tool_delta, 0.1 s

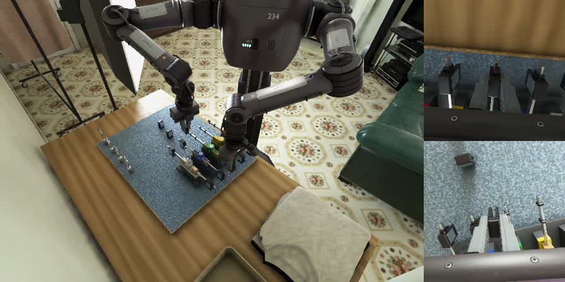R -112 661 710, -5 100 8, 84 -1 55, 14. L 80 708 542, 0 100 0, -71 0 -70, 14. Base. Camera 1542, 0 73 69, 100 0 0

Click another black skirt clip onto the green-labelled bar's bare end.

R486516499501501486486 L500500500500500500486 B500500500
